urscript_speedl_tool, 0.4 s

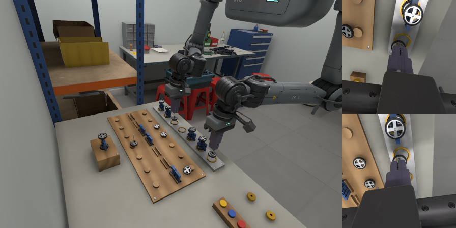R 53 408 683, 0 100 0, 84 0 54, 1. L 188 407 463, 0 100 0, 83 0 55, 0. Base. Camera 481, 5 53 84, 100 -9 0

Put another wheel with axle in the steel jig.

speedl(in_tool([0.000, 0.010, 0.010, 0.01, 0.00, -0.02]), a=5) # right
rq_move(255) # right
speedl(in_tool([0.002, 0.014, 0.012, -0.02, -0.01, -0.01]), a=5) # left
rq_move(255) # left
set_base([0.000, 0.000, 0.000])
